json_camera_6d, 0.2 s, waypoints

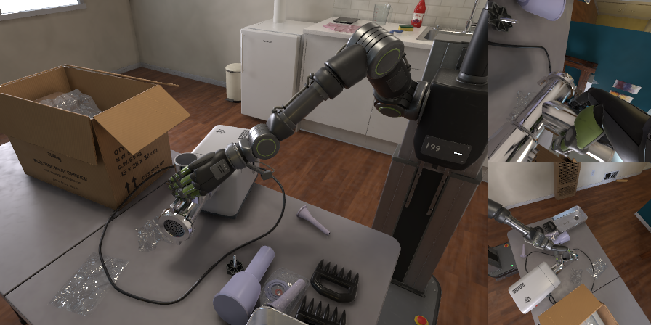R -133 57 786, -72 19 67, -49 54 -68, 67, tips 16 8 114, 25 90 113, 7 92 114, -11 93 111, -29 91 94. Camera 681, 0 -83 -56
{"arm": {"position": [-0.133, 0.057, 0.786], "rotation": [0.486, 0.823, 0.294, -0.494, 0.537, -0.684], "gripper": 0.067, "thumb": [0.016, 0.008, 0.114], "index": [0.025, 0.090, 0.113], "middle": [0.007, 0.092, 0.114], "ring": [-0.011, 0.093, 0.111], "little": [-0.029, 0.091, 0.094]}}

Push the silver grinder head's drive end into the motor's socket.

{"arm": {"position": [-0.117, 0.051, 0.774], "rotation": [0.486, 0.824, 0.291, -0.496, 0.534, -0.684], "gripper": 0.067, "thumb": [0.016, 0.007, 0.114], "index": [0.025, 0.092, 0.112], "middle": [0.007, 0.093, 0.115], "ring": [-0.011, 0.093, 0.112], "little": [-0.029, 0.091, 0.094]}}
